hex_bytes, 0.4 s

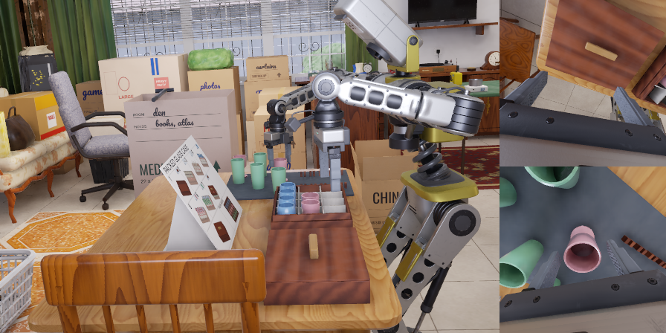R 83 509 2058, 0 100 0, 77 0 64, 76. L 158 342 1193, 0 100 0, -6 0 100, 110. Base. Camera 1354, -2 25 97, 100 6 0

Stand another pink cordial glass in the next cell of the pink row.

80080480C800800800990800800800800800800000800800800
